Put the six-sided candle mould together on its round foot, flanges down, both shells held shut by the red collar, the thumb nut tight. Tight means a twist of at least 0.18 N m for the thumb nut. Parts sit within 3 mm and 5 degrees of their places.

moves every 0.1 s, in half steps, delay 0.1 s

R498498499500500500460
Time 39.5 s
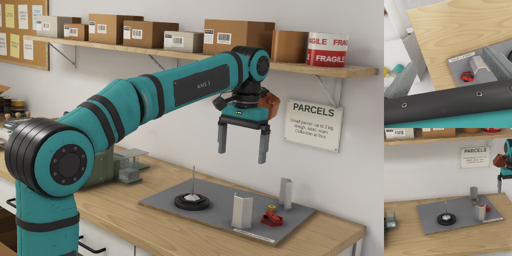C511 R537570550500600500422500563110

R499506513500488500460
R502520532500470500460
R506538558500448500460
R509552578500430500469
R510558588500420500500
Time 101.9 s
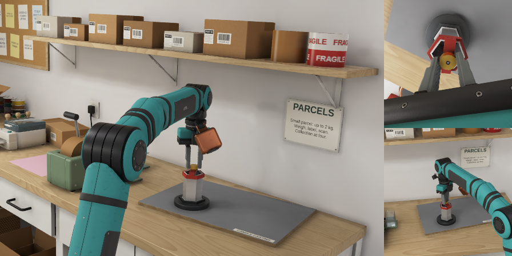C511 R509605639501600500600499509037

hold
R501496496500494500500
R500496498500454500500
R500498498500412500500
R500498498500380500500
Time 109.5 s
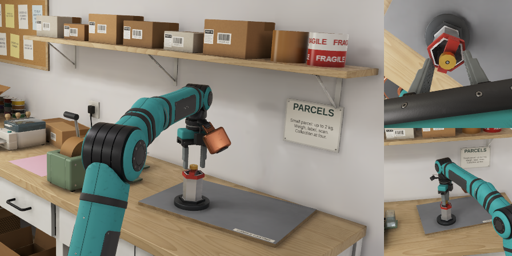C511 R509605639501600500592499540050

R491418471500500500500
R485402456
R480398445
R479404441
R482424447
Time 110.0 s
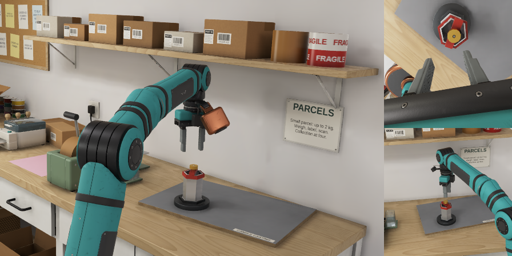C511 R506587631501600500592499540050

R485442456
R491466473
R497484486
hold
hold
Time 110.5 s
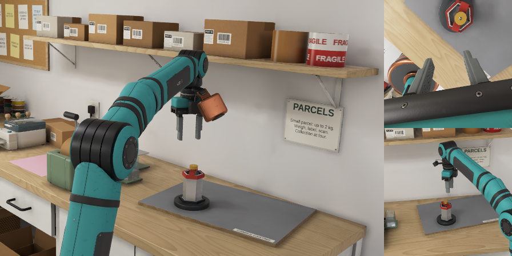C511 R503578625501600500592499540050

hold
hold
hold
R501496496
hold
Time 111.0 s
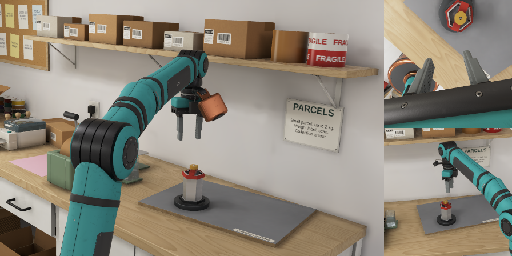C511 R503578625501600500592499540050

hold
hold
hold
hold
hold
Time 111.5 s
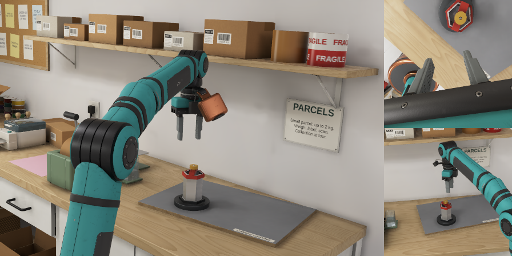C511 R504578625501600500592499540050

done
